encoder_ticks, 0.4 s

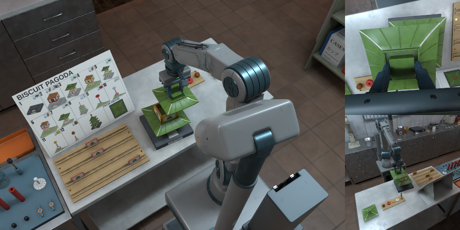R joints 28 5 29 117 -3 59 7, 445 -3 211, 0 -1 -100, 8 100 -1, 42. Torso joints 483. Base. Camera -240 425 1195, 49 -30 -82, -53 -85 -1
2366,2100,2378,3377,2014,2720,2126,42,483,0,0,2048

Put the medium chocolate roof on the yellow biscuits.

2308,2129,2406,3394,1996,2681,2224,40,483,0,0,2048
